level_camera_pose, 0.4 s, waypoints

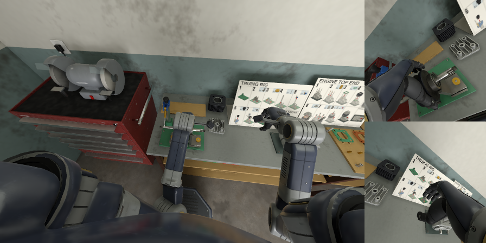R 377 472 319, 9 97 21, 35 -23 91, 47, tips 15 16 124, 22 78 125, 4 78 126, -13 78 122, -28 80 109. L 32 565 351, 0 100 -1, -11 -1 -99, 96, tips 15 13 123, 21 -106 124, 4 -106 125, -13 -107 121, -28 -104 102. Base. Camera 730, 0 82 57, 100 0 0
R594618330509597521535477591047t500500500i500500500m500500500r500500500l500500500 L508641338500600499489499401096t500500500i500500500m500500500r500500500l500500500 B500500500

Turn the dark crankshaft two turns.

L508639334500600500489500401096i500501500m501500500l501500500
